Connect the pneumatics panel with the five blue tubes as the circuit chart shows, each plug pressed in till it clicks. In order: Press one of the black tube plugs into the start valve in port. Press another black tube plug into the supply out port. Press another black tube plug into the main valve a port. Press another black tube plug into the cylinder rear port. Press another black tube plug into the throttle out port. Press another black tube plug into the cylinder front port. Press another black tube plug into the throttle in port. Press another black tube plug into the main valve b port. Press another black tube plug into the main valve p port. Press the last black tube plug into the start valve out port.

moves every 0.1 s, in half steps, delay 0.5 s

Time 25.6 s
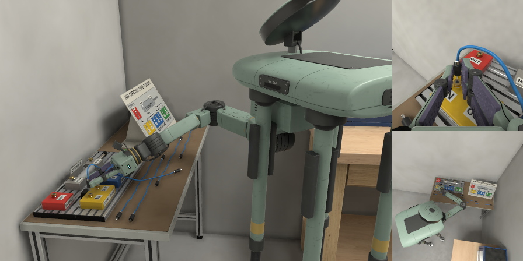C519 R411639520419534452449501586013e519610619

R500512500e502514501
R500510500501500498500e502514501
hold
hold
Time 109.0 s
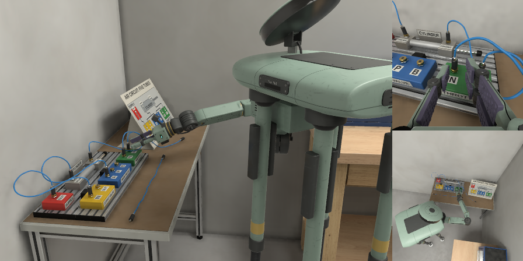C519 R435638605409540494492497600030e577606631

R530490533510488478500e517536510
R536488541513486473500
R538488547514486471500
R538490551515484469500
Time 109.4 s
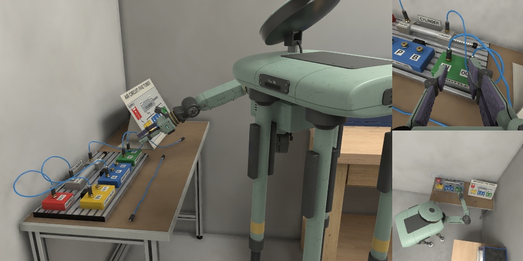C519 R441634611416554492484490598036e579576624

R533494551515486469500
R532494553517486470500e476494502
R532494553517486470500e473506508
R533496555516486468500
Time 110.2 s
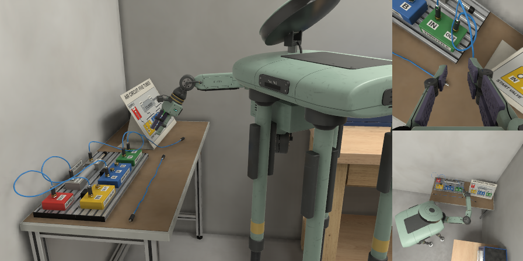C519 R456630630446584492459482590036e580580625

R527502561518486469500e454504504
R525504558518486469500e454498499
R526506560518486469500
R523506561517488470500
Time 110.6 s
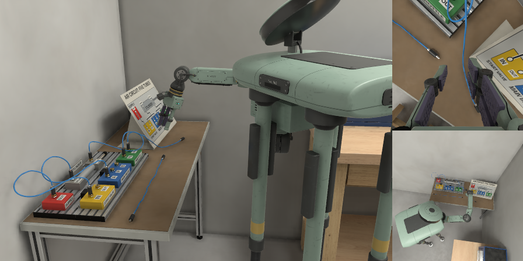C519 R463629642466594498446483582036e573580626

R522506563518488469500
R520510562518486469500
R518516558517486470500
R517524556518486473500
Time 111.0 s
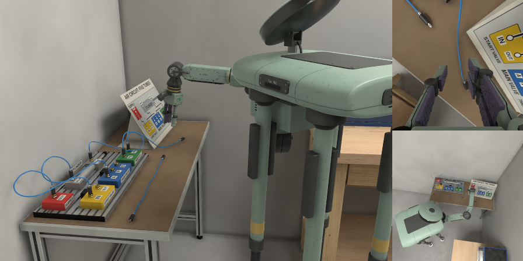C519 R468629655487599507434487574036e563580626

R511530541515490478500
R507530525510494487500
R503520511506498494500
hold
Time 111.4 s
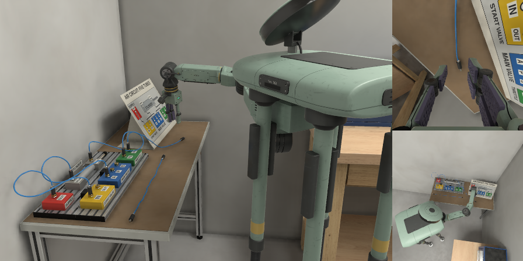C519 R473631668508598518424495565036e553578625

hold
hold
R508518509500494500490
R516538516500488500500
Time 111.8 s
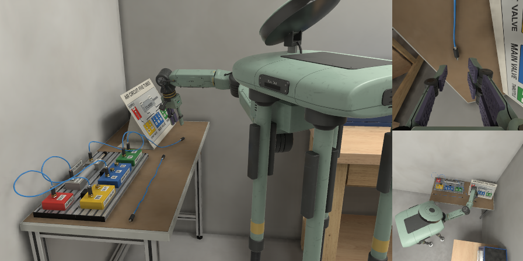C519 R475637676520594527420500560036e547580624

R519558515500484500500
R517566514500482500500
R511560509500484500500
R505548503500490500500
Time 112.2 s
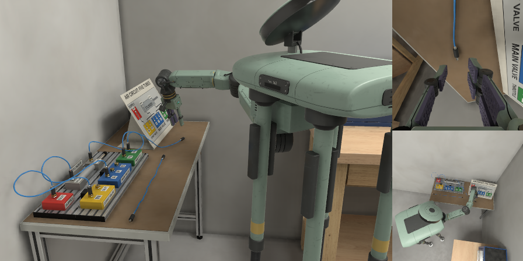C519 R475637676520594528420500559036e546580624

R502536501
R500528500502498501500
R500520500
R500512500500500500500
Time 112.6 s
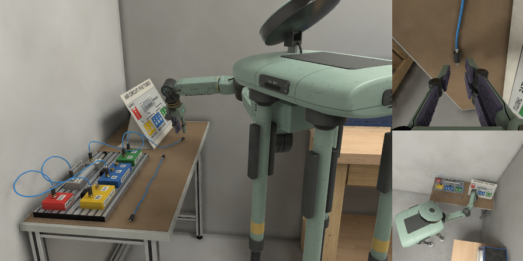C519 R479650679517594530413500549026e552585627

R500506500
hold
R500504500500500500474
hold
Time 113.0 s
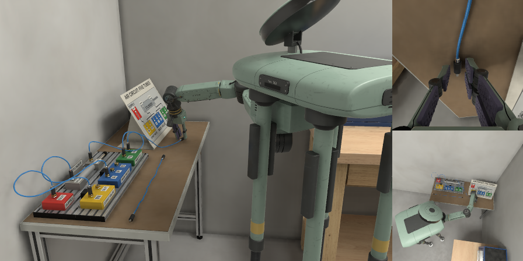C519 R480658679516594531411500546026e553588628

hold
hold
hold
hold
hold
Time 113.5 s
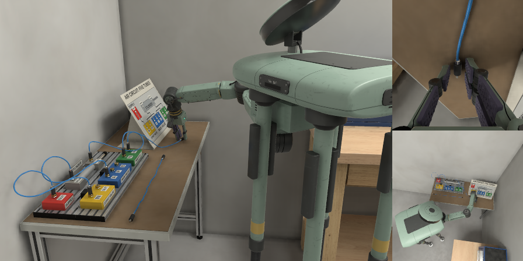C519 R480658680516594531411499546026e553589628

hold
hold
hold
R498484495
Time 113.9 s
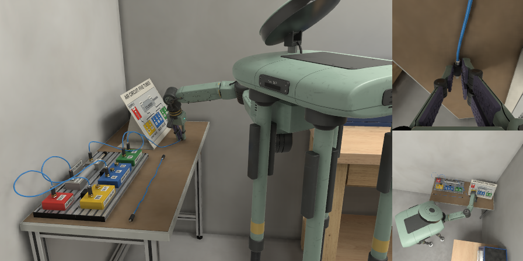C519 R479658680515594531411499546013e553589628

R496462486497502501500
R489442466490506513500
R487436446483512522500
R483442433478514527500
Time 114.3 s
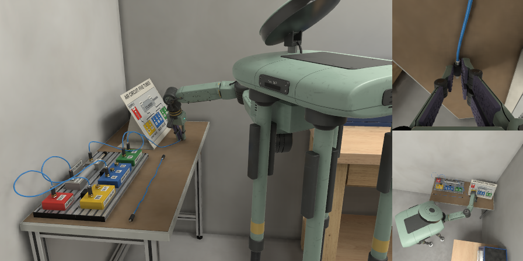C519 R479658680515594531411499546013e553589628

R478452425478514527500
R475458422478514527500
R476464417477514528500
R474470416477514528500
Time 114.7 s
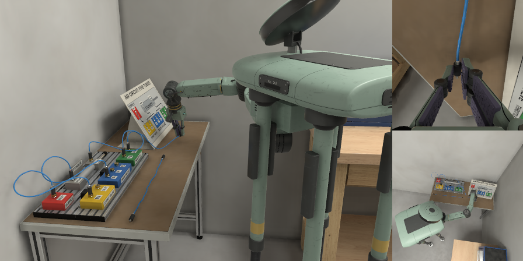C519 R478650674511596526413496549013e555586627

R472474415477514528500
R470476414477514528500
R472478415477514528500
R470480412476516530500
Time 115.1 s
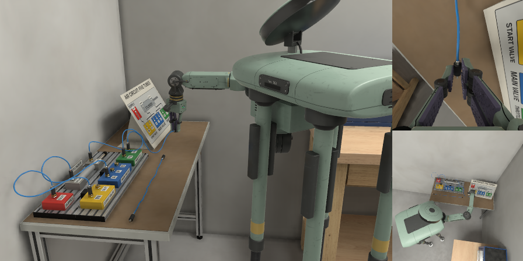C519 R474639658493599511420488559013e564583627

R469484416477514528500
R468486415477514528500
R465486416477514528500
R461488414477514528500
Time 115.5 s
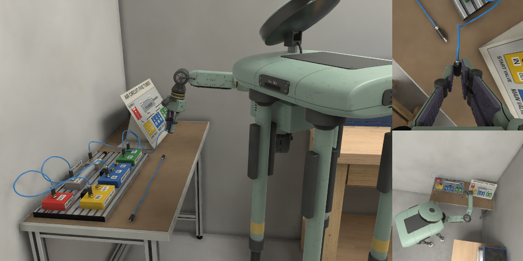C519 R468634640473596497430483569013e572584627

R458490416479514529500
R454492419479514529500
R452494422477514528500
R446498426477514528500
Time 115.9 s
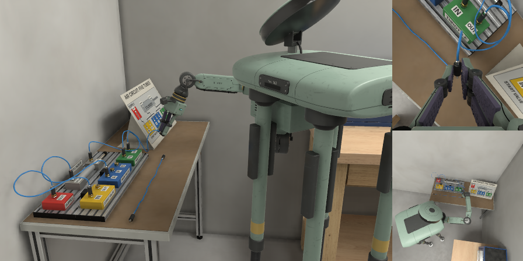C519 R461630621453587486442482580013e579589628

R440500431479514529500
R433504436479514529500
R426510444479514529500
R423518454479514529500e443564511
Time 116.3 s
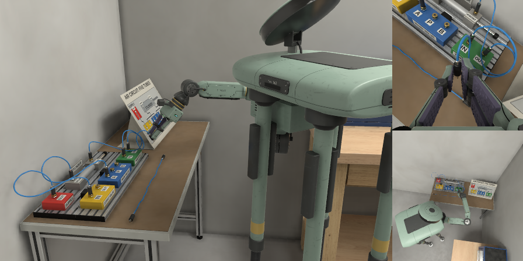C519 R452628603435573479455484588013e581595629

R422524463480514528500
R432532473485512522500
R449538485492508514500
R469536494496504507500
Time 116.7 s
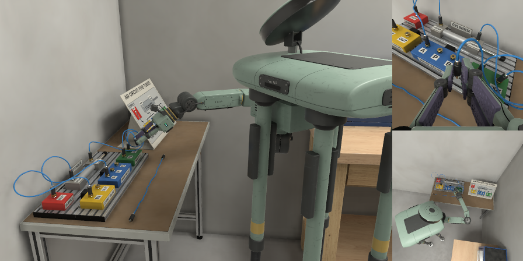C519 R439628589419554477467491594013e576599630

R485530498
R496516500
hold
hold
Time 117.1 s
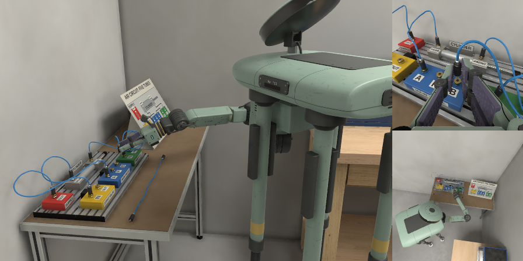C519 R424634581410537478476499597013e563617631

hold
R500508500
R500514500
R499516502
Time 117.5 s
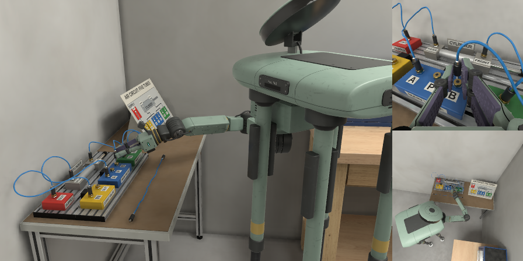C519 R421639581409534479477500597013e559627630

R499514502
R500512500
R500510500
R498510499
hold
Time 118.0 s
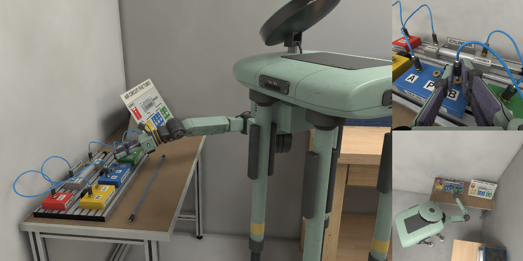C519 R421640581409535479477500597013e559628630

hold
R498516499
R498524499500500496500
R497528501
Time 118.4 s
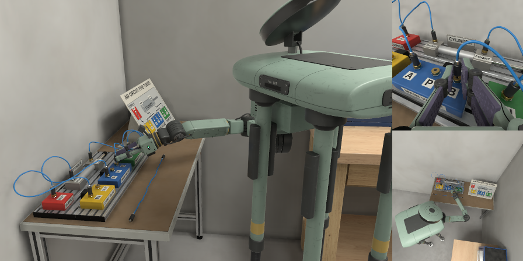C519 R421642581408534479477500597013e560630629

R496534500501500494500e491494500
R496530500e493492501
R497524501e493494501
R497516501
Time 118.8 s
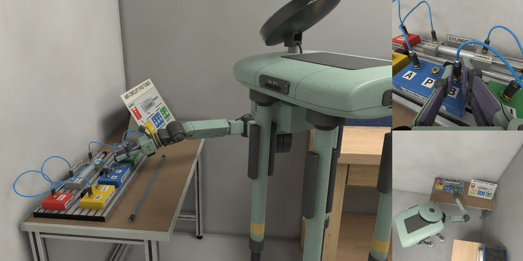C519 R421643581408534479477499597013e560631629

R499506502500500496500
hold
R500504500
hold
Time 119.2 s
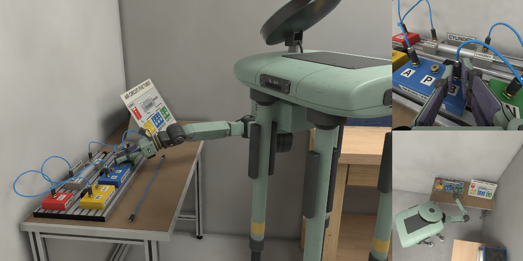C519 R421645581408533479477499597013e560632629

hold
R500500500
R500496500
hold
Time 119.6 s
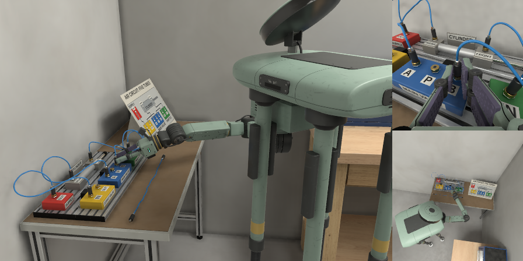C519 R421645581408533478477500597013e560631629

hold
R500496500499500502515
hold
hold
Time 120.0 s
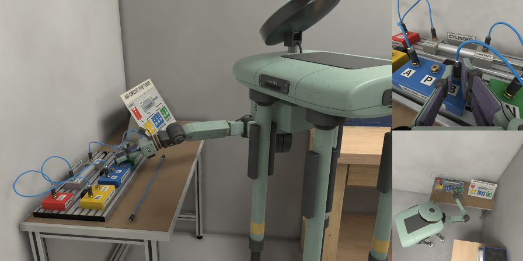C519 R421645581409534478477500597013e560631629

hold
hold
hold
R509496500
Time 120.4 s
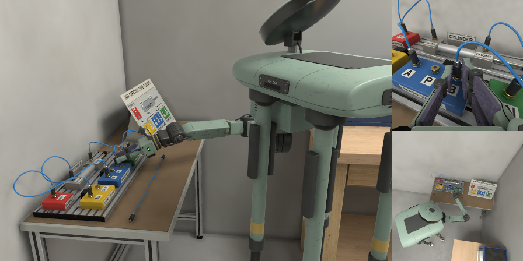C519 R421644581409534478477500597017e560630629

R525486505
R537476503499504497500
R542470494495508493500
R538470485489512487500e514486503
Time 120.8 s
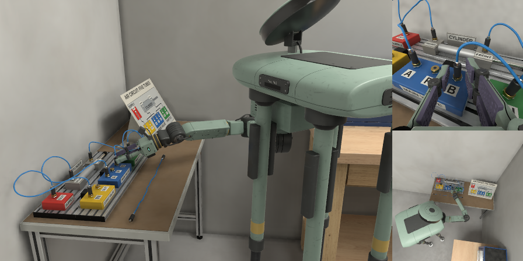C519 R421644581408534478477500597028e560631629

R531474478484518484500e492484502
R524478470483522481500e477492503
R522482464481522480500e463490500
R520486461480522479500e453480501
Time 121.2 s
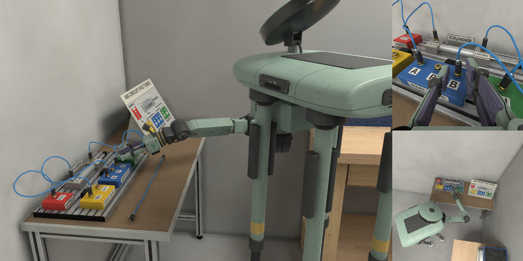C519 R427640581409535480479501598028e564629630

R516488459481524477500e443476502
R515490458482524478500e438474499
R513492457481522480500e437470494
R511496456481522480500
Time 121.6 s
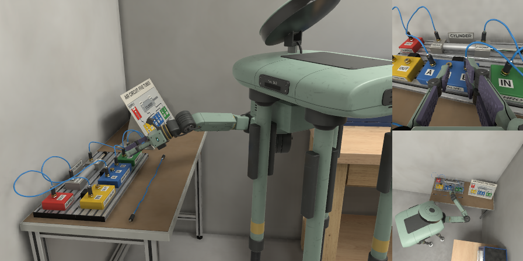C519 R434635576411545488494514599028e564627630

R511496456481524477500
R511496453481524477500
R510498455481522480500
R510500455481522480500
